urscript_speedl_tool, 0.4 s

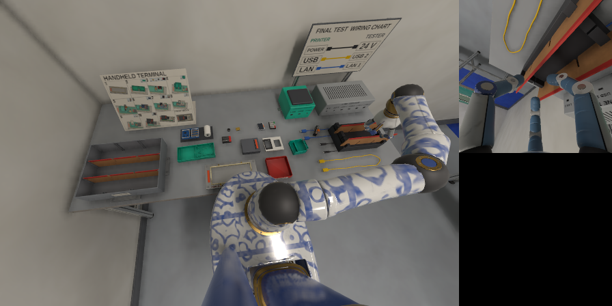R 710 625 441, 41 91 7, -15 -1 99, 44, tips 0 -30 147, 27 15 147, -26 15 147. Base. Head -7 63. Camera 786, 0 89 45, 100 0 0

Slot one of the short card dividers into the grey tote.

speedl(in_tool([-0.020, -0.006, 0.015, 0.03, 0.00, 0.06]), a=5)
rq_move(175)
set_thumb([0.000, 0.000, 0.000])
set_index([0.000, 0.000, 0.000])
set_middle([0.000, 0.000, 0.000])
set_base([0.000, 0.000, 0.000])
set_head([0.00, 0.00])
